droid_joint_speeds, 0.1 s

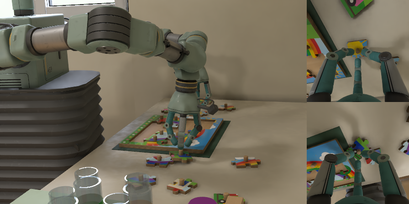R joints 101 26 -117 89 -100 87 1, 517 -153 47, -11 -3 -99, -86 -51 11, 22, tips 0 -19 147, 17 10 147, -17 9 147. L joints 84 46 -90 86 -126 103 101, 552 300 41, 0 0 -100, -5 100 0, 22, tips 0 19 146, 16 -9 146, -17 -10 147. Torso joints 251. Base. Camera 600 -1228 439, -14 96 -24, 99 13 -5

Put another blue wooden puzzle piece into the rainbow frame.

[0.00, 0.00, 0.00, 0.00, 0.00, 0.00, 0.00, 0.85, 0.000, 0.000, 0.000, 0.000, 0.000, 0.000, 0.000, 0.000, 0.000, 0.00, 0.00, 0.00, 0.00, 0.00, 0.00, 0.00, 0.84, 0.000, 0.000, 0.000, 0.000, 0.000, 0.000, 0.000, 0.000, 0.000, 0.000, 0.000, 0.000, 0.00]
